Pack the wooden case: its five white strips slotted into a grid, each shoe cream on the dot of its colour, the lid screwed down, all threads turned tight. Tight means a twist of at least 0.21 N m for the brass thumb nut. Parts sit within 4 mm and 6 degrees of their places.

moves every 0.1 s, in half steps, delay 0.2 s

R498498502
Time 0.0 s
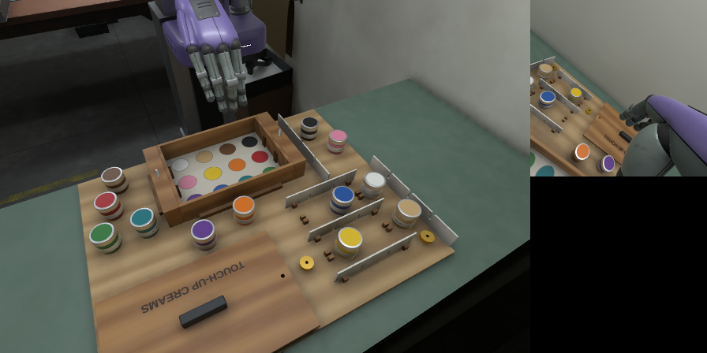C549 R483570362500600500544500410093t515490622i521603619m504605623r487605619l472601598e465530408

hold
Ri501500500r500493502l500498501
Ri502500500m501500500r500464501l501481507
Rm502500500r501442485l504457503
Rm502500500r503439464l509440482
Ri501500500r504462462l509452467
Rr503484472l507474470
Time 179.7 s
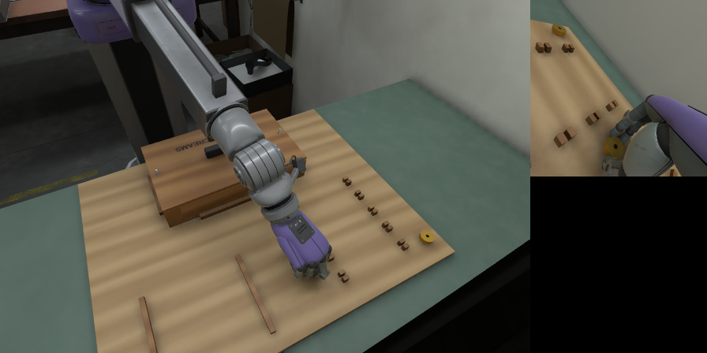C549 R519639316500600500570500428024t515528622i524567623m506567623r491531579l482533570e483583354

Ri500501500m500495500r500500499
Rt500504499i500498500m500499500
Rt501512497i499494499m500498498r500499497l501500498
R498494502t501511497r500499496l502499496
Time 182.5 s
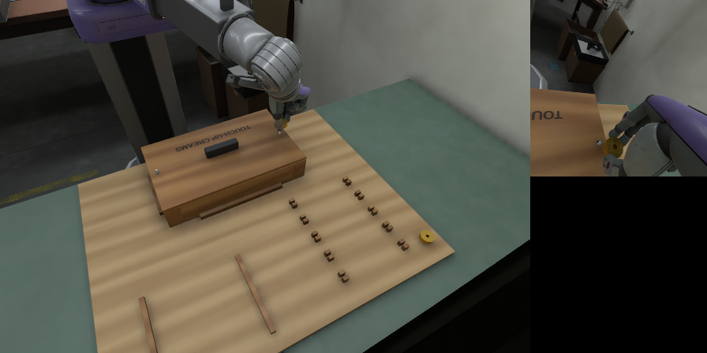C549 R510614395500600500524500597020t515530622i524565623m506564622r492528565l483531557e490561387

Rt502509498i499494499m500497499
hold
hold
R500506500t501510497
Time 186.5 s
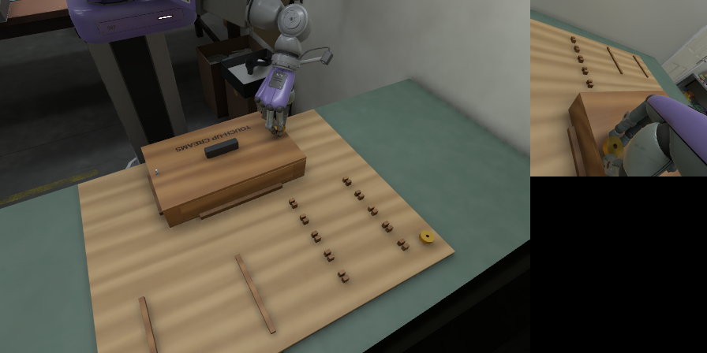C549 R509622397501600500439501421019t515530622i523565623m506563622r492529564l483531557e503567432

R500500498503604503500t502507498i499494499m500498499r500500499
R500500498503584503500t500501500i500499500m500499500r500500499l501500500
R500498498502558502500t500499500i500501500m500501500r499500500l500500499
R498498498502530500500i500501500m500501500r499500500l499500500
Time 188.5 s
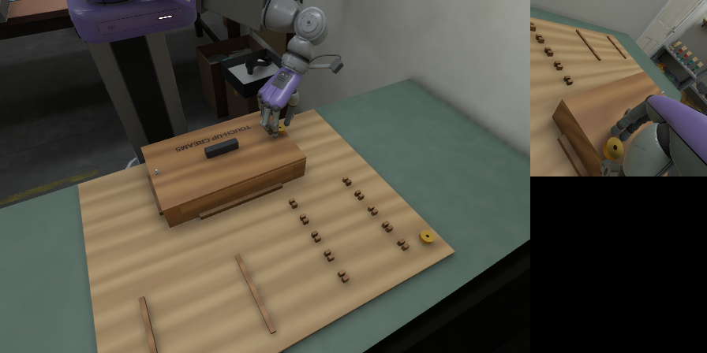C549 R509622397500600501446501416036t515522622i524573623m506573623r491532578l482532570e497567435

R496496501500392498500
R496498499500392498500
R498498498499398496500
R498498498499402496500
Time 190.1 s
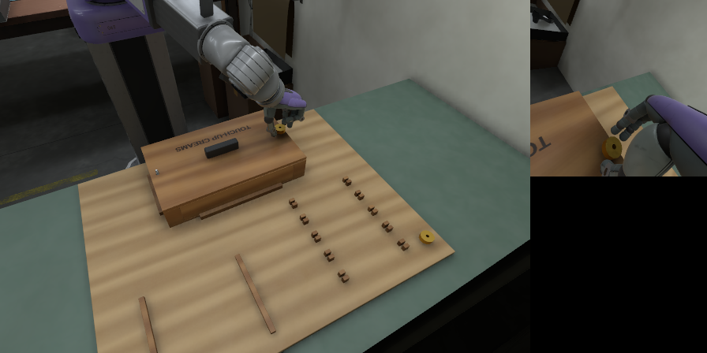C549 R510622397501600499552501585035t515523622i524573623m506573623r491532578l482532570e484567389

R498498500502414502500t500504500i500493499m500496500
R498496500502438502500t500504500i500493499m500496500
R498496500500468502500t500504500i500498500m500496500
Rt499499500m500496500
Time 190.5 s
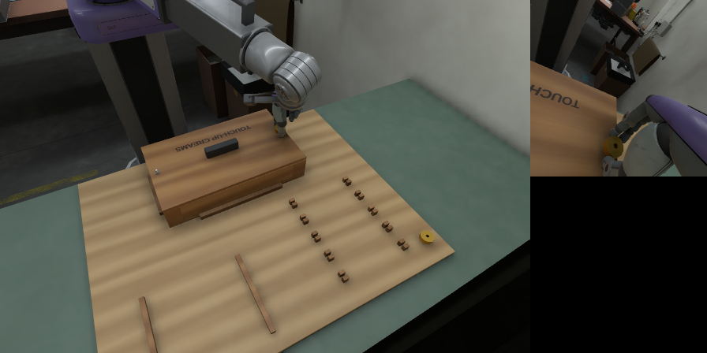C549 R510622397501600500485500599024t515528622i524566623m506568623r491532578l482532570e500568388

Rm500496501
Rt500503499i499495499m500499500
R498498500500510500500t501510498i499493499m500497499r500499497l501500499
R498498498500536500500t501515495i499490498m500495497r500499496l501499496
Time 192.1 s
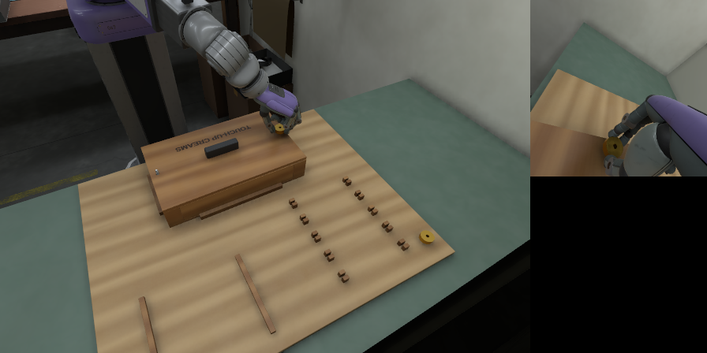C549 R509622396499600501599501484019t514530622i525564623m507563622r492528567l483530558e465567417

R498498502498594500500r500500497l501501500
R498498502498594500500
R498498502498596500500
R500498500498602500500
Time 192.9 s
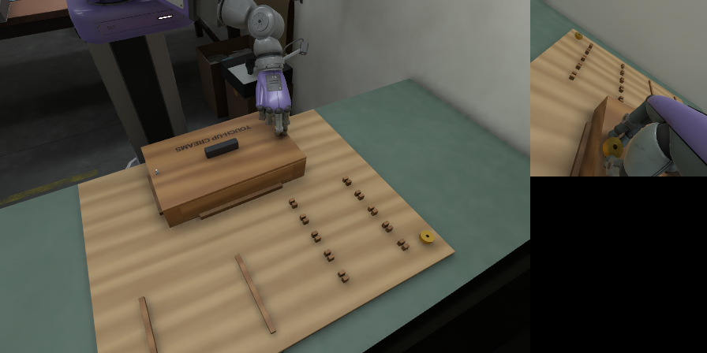C549 R509622397501600501492501400018t513530622i525564623m506563622r492529565l483531556e489567437

R500498500500610502500
R500498498500610502500
R500498498501610504500t506516495m500497499
R500498498503600503500t503508498i499495499m500499499r500500499
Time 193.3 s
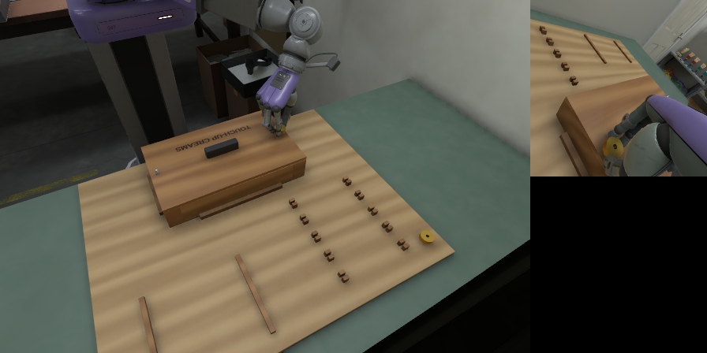C549 R509622397501600500422501438019t514530622i525564623m506563622r492529565l483531556e508567428

R500498498502580502500t500501500i500501500m500501500r500500501l501500500
R500498498500554502500t500499500r499500500l499500500
R500498498500524502500t501499500i500501500r500500499l499500500
Rt501499500i500501500m500501500r500500499l500500501
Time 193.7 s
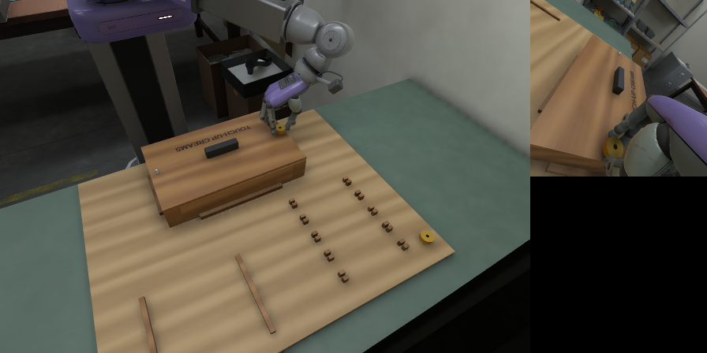C549 R509622397500600499400500499021t513529622i525565623m506564622r492529565l484531556e516568414

Rt501499500i500502500m500501500l501500500
Rt501495500i500505500m500505500r500500501l501500502
Rt502493500i499508500m500509500r500501507l500499505
Rt501495500i499506500m500507500r500501506l500499508
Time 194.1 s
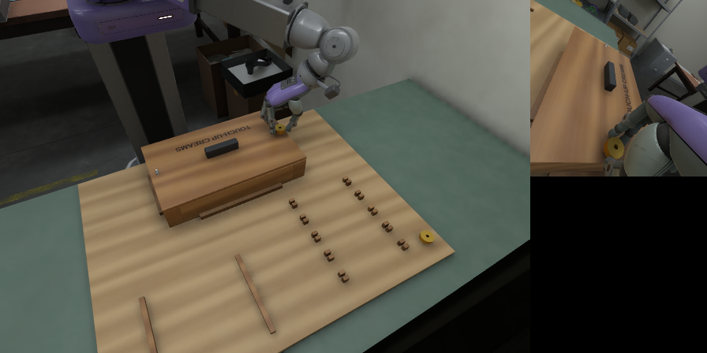C549 R509622397500600500400500505024t513527622i525567623m506566623r492529565l483531556e517568413

Rt501498500m501503500l499501507
R498498500500496500500r499501503l500501504
R498496500500474500500r499501503l500500502
R496496501500446500500t500501500i500499500r499501503l500501502
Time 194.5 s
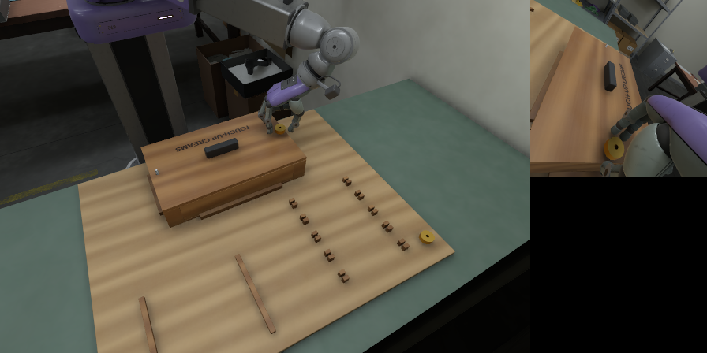C549 R509622397499600500400499505037t515522622i524573623m506573623r492530572l482531564e517568413

R496496501500418498500r500501503l500501502
R498496500500400498500r500501503l500501502
R498496500500392500500l500501502
R496498501500388500500r500500502l500501504
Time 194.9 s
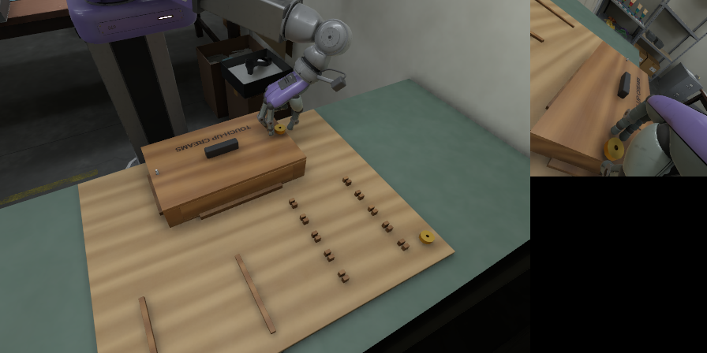C549 R510622397500600500409500460036t515522622i524573623m507573623r491531576l482532566e510567426

R496498501498388498500
R496496501498388498500l500500502
R498496500500390498500l500500501
R498498502500392498500l500500501
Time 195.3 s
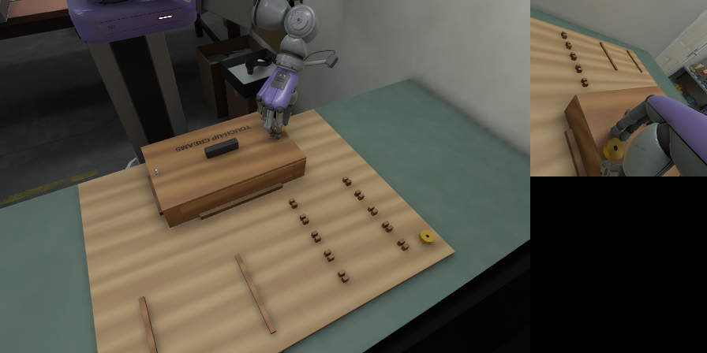C549 R509622397499600501467500405035t515522622i524572623m507573623r491531578l482533570e491567436

R498498500500394498500
R496498501500398498500
R496498499499402496500
R497498497499404496500
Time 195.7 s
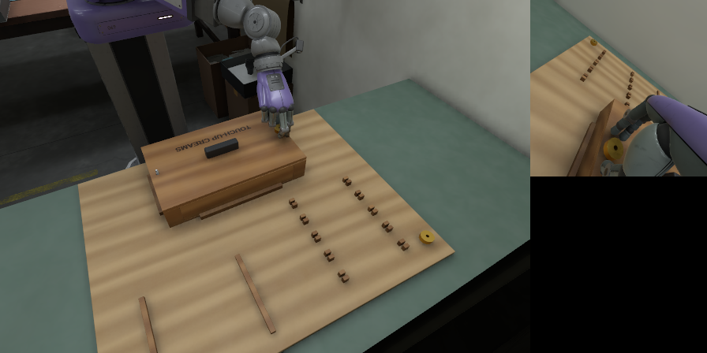C549 R510622397498600501545501411035t515522622i524572623m507573623r491531578l482532570e473566433

R497496497502402498500
R498496498502398498500
R498498498502396498500
R500498498502392498500
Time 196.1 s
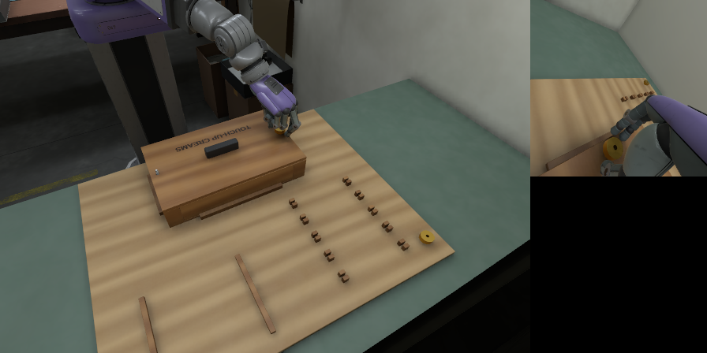C549 R509622397498600500593501463035t515522622i524572623m507573623r491531578l482532570e465566419

R500498498502390498500
R498496498504388499500
R498496500504390501500
R498498498502390500500
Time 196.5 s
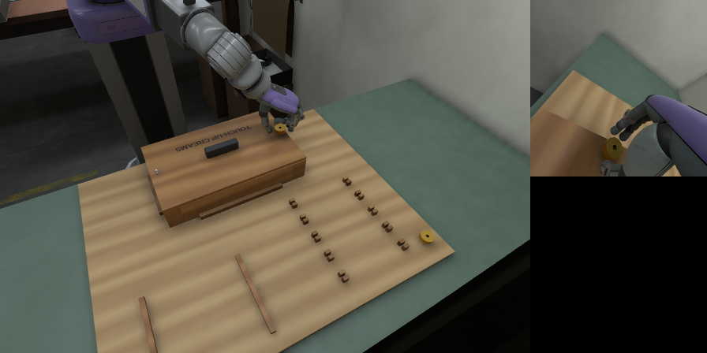C549 R509622397500600498591501542035t515522622i524572623m507573623r491531578l482532570e471567399

R498500498502388500500t500504499i500493499m500497500
R498500500502390502500t500506499i500491499m500495500
R500500500502400502500t500505500
R500498500500416502500t500504500i500496500m500495500
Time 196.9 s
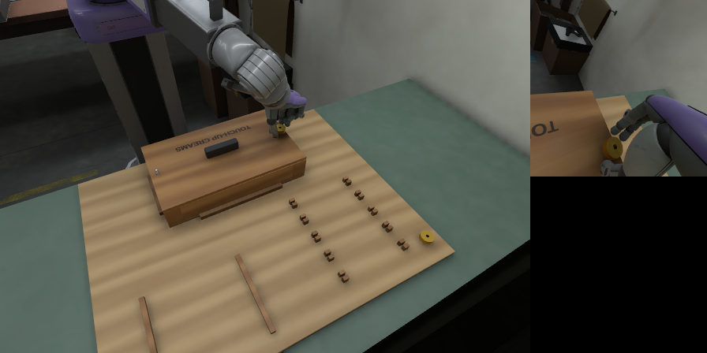C549 R509622397501600499531501595031t515524622i524569623m507572623r491531578l482532570e489567388

R498496498500440502500t500503500i500502500m500495500
R498496500500470502500t500504500m500495500
R498498500t500499500m500498500
Rt500504499i499495500m500498499r500500499
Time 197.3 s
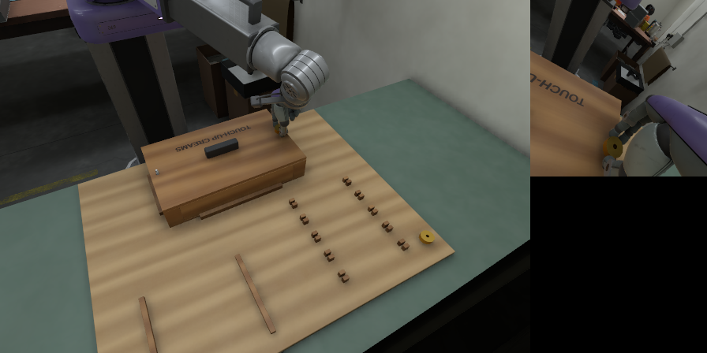C549 R510622397501600500478500597023t515528622i524567623m507566623r491531578l482532570e501568388

Rt501510497i499492499m499496498r500499496l501499497
R498498498500512500500t501507498i499495499m500498499l502499496
R498498498500538500500t501507498i499495499m500497499r500499496
R496498501500566500500t501508498i499494499m500496499r500499496l502499496
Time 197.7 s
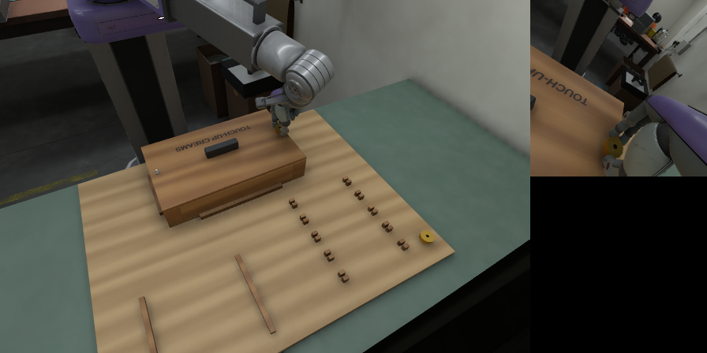C549 R510622397500600500478500597021t515530622i524566623m506565622r492531577l482532569e501568388

R496498501500590500500t502509497i499493499m500495498r500499496l501499496
R496498501500604500500t503511496r500499496l501499496
R496498499500610498500t503513496i499493498m500495498r500499496l501499496
R496498499500612498500i499492498m499494498r500499496
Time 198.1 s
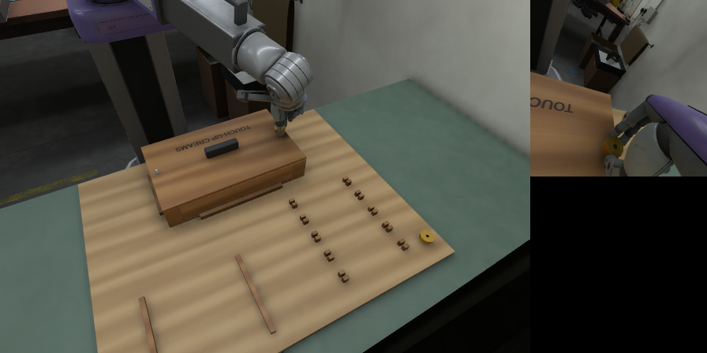C549 R510622397499600500531501595020t514530621i524565623m506564622r492530573l484530563e486568388

R496498501500610498500r500499496l500500498
R496498501500610498500r500499496
R496498501498610498500t504513496m500495498r500499496l500501499
R496498501498610498500
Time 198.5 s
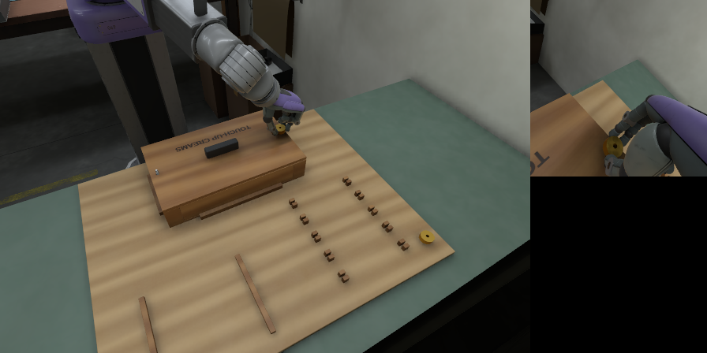C549 R509622396499600500591501542019t514530621i524565623m506563622r492528569l484530559e469567402

R496498501498608498500r500500497l500501499
R498498500498606498500
R498498502498602498500
R498498502498596498500
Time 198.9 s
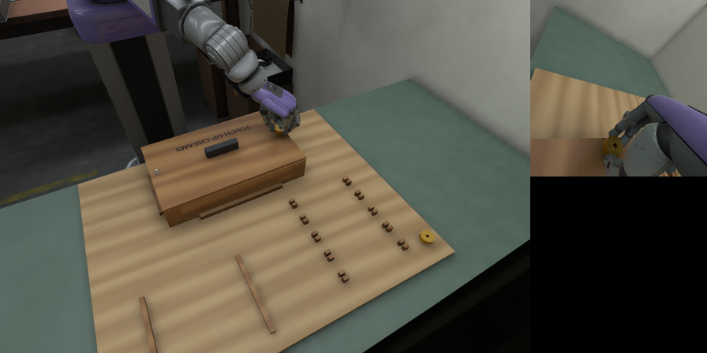C549 R509622396499600501593502464019t515531621i524565623m506563622r492528566l483531557e465567422

R498498502498598500500m500496499r500501498l501500500
R500498502498600500500
R500498500498604500500
R500498500498608500500
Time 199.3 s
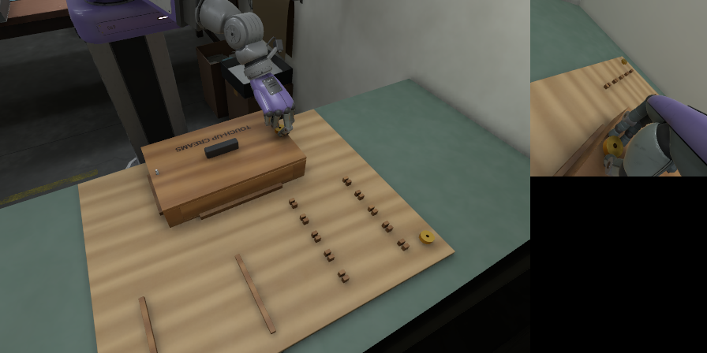C549 R509622397499600502545502411019t514531621i524565623m506564622r492528565l483531557e475567435

R500498498498610502500
R500498498498610502500
R500498498498610502500
R500498498500612502500
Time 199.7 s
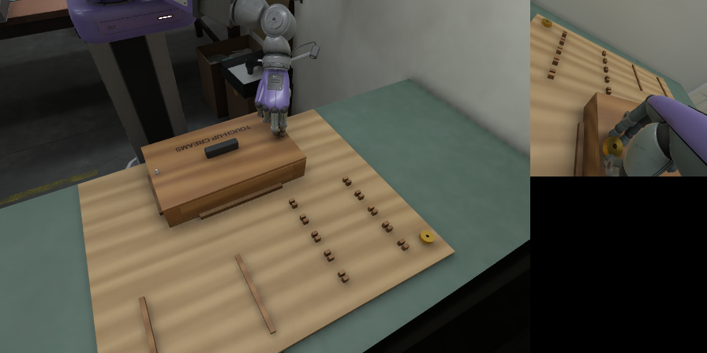C549 R509622397501600501468501405019t514530622i524565623m506563622r492529565l483531557e495567435

R500498498500610502500
R500498498500610502500t503512496i499493498m500497498
R500498498500596502500t502505499i499497500m500499500r500500499
R499498496502578502500t501500500i500501500m500500501r500499500
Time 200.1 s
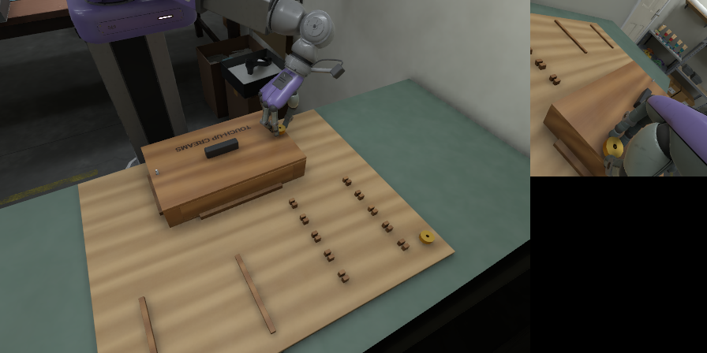C549 R509622397501600500409501458019t514530622i524565623m506563622r492529565l483531557e512568422

R498498498502548502500t501499500i500501500m500501500r499500500
R498498498t501499500r500501500
Ri500501499m500501499r500501500
Rt501498500i500503500m500502500
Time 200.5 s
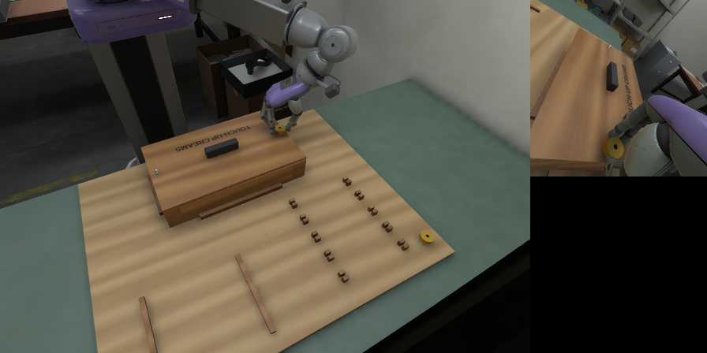C549 R509622397500600500400500505023t513528622i524566623m506565623r492528565l483531557e516568413

Rt502494500i500506500m500507500r500500502l500500502
Rt502493499r499501507l499500505
Rt501496500i500504499l499501510
Rt500499500r499501504l499501507
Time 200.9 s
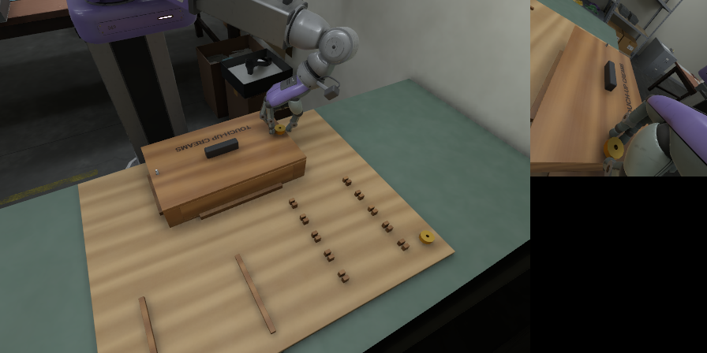C549 R509622397500600500400500505031t514524622i524570624m506570623r493529567l483531558e516568412

R498498500500494500500r500501503
R498496500500470500500r500501503l500501502
R498496500500444500500r500501503l500501502
R496496501500416498500r500501504l500501505
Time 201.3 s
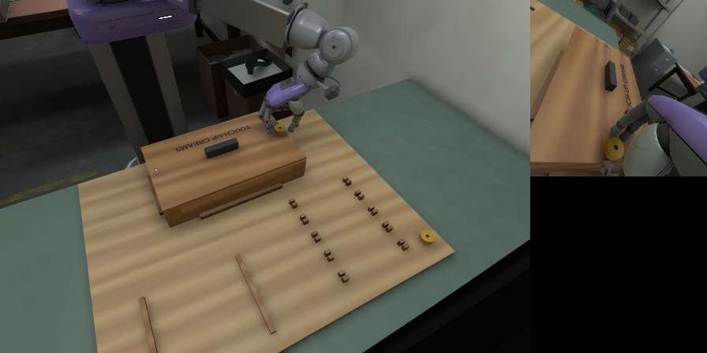C549 R509622397500600500400500500036t515522622i524573623m506572623r492530573l482532565e516568415

R496496501500398498500
R496496501498390500500
R498498500498390500500
R498498500500390498500
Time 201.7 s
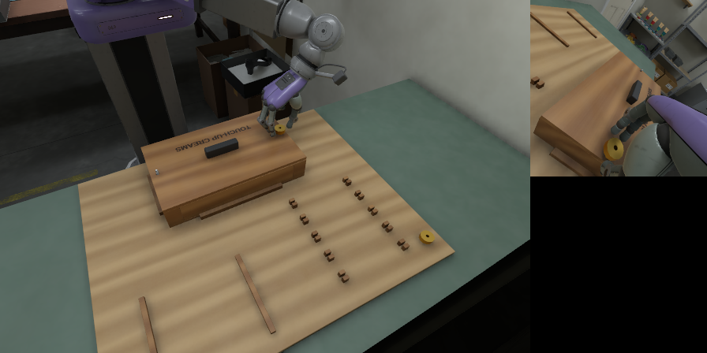C549 R509622397500600501420501440036t515522622i524573623m506573623r492531578l482532570e506567430

R498498500500390498500
R496498501500390498500
R496498501499392496500
R498496500499394496500
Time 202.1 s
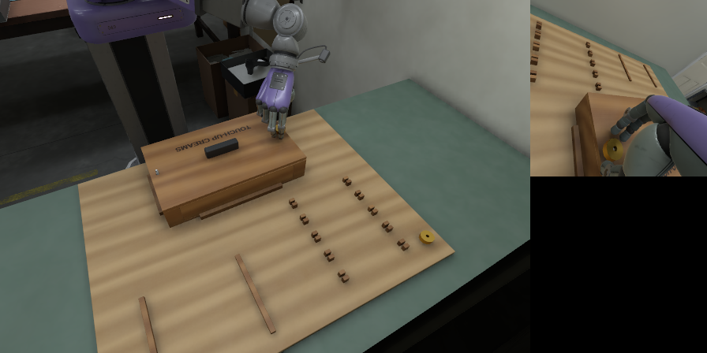C549 R510622397499600501489501401036t515522622i524573623m506573623r492531578l482533570e485566437

R498496500500398498500
R498498498500402498500
R497498497499404496500
R497498497501402496500
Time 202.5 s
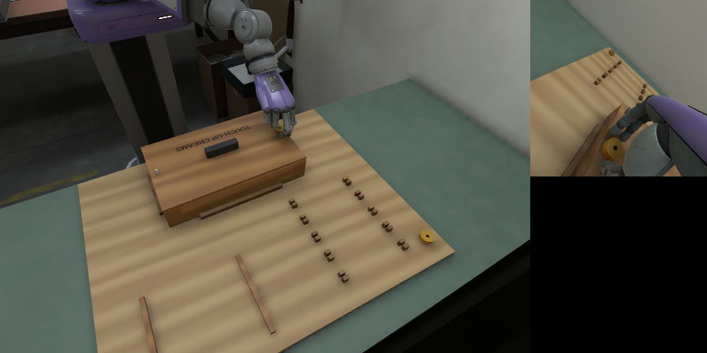C549 R509622397498600501562502421036t515522622i524573623m506573623r492531578l482533570e470566430

R498498498502398498500
R498496498502396498500
R498496500502392498500
R500498500503390497500
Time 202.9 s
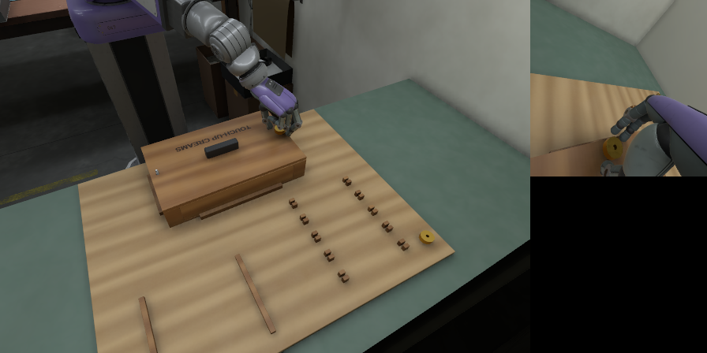C549 R509622397498600499599501484036t515522622i524573623m506573623r492531578l482533570e465566414

R500498498504390499500
R500498498502390500500
R498498498502390502500
R498500498502388502500t500503500i500499500m500497500
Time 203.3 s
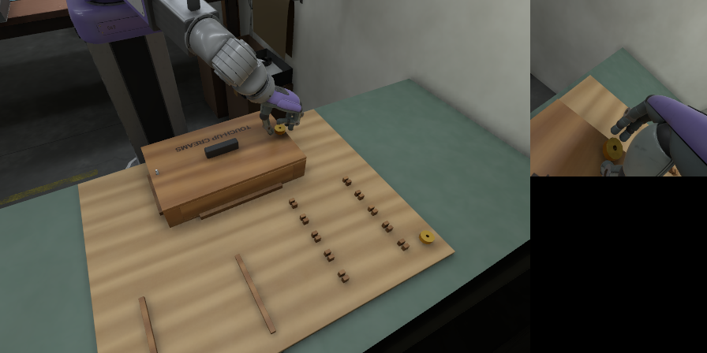C549 R510622397500600499580501561036t515522622i524573623m506573623r492531578l482533570e476567395

R498500500502390502500t500505500i500497500m500496500
R498498500502402502500m500496500
R498496500502416502500t500504500i500497500m500496500
R498496500500444502500t500504500i500497500m500496500
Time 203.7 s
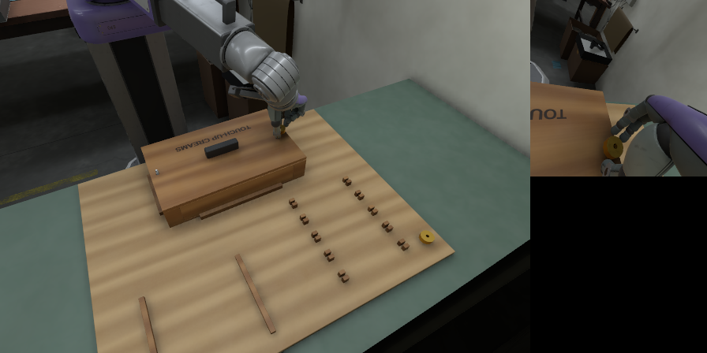C549 R509622397501600499511501599030t515525622i524571623m506569623r492531578l482533570e495568387

R498498500500474502500m500496500
Rt500504500i500497500m500496500
Rt500499500i500497500m500501500
Ri500497500
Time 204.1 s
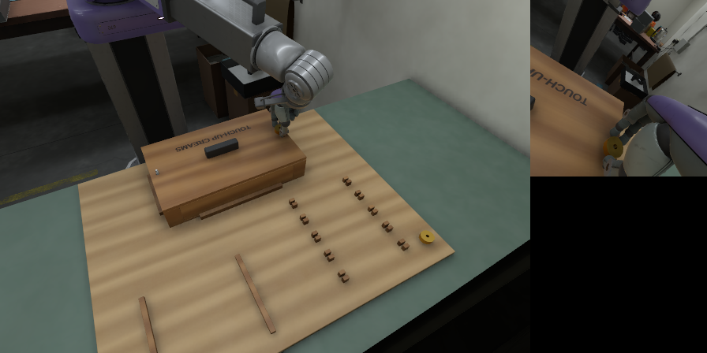C549 R509622397500600500477500597023t515529622i524568623m506565623r492531578l482533570e501568388

R498498500500514500500t500503499i499501500m500498499
R498498500500540500500t501509498i499498500m500495499r500499497l501499499
R498498498500570500500t501510498m500495499r500499496l501499496
R496498499500594500500t501508498r500499496l502499496
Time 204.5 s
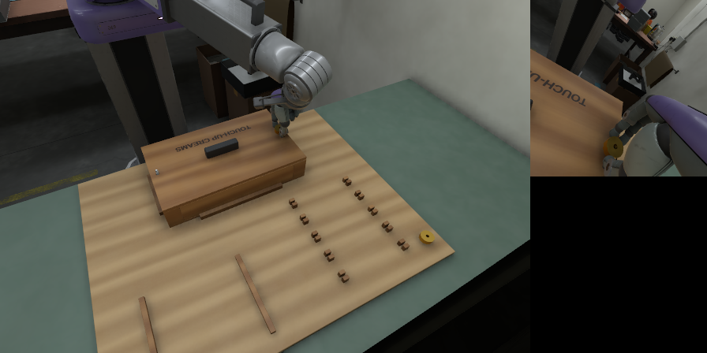C549 R510622397500600500490500600022t515529622i524567623m506565622r492531578l482532570e498568387

R494498501500606498500t502508498i500497499m500495498r500499496l502499496
R494498501500610498500t502509497i499496499m500494498r500499496l502500496
R496498501500610498500t503511497i499495499r500499496l501499496
R497498503500610498500t503512496m500493498r500499496l501499496
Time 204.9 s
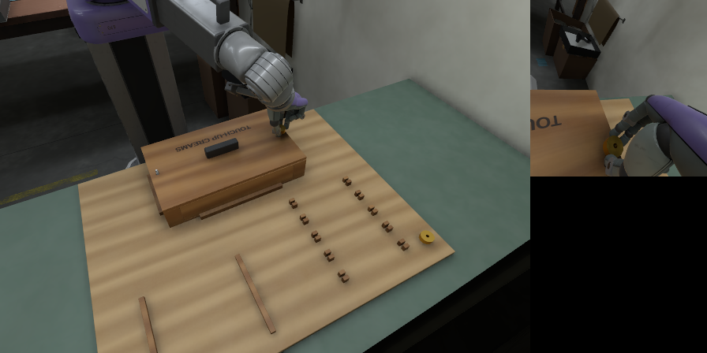C549 R509622396499600500560501580020t514531622i524567623m506564623r492530573l483531564e480568391

R497498503500612498500t503514495i499494498m500493497r500499496l500499496
R496498501500612498500r500499496
R496498501498610498500r500499496
R497496503498608498500r500499496l500501498
